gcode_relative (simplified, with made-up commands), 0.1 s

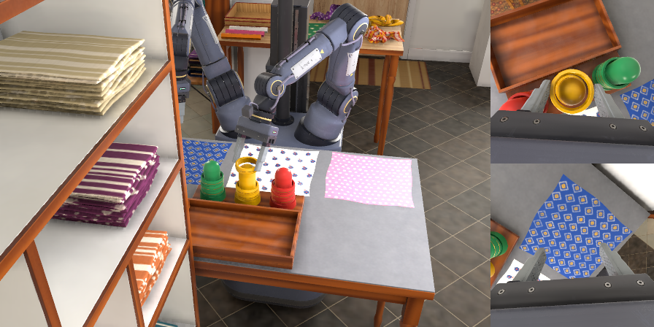R 348 -296 181, 9 -11 -99, -77 -64 0, 84. L 527 -24 144, 45 -21 -87, -43 -90 -1, 67. Base. Camera 1716 233 940, -82 -18 -55, -20 98 -2

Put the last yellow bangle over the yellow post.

T2 G91 G1 X0.0 Y0.1 Z-2.5 A0.0 B0.0 C0.0 S56.9
